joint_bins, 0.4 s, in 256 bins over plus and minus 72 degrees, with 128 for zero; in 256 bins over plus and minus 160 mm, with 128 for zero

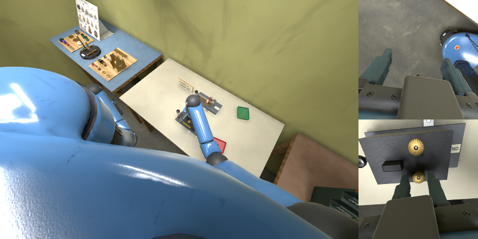R joints -40 19 86 0 -105 52, 440 89 110, 0 0 -100, -20 -98 0, 35. L joints 60 15 95 0 -110 -60, 300 596 123, 0 0 -100, 0 -100 0, 94. Torso joints 801. Base. Camera 87 23 855, 40 16 -90, 38 -93 0

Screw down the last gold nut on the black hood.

128 111 165 128 116 128 203 128 128 128 128 128 128 255 128 128 128 128
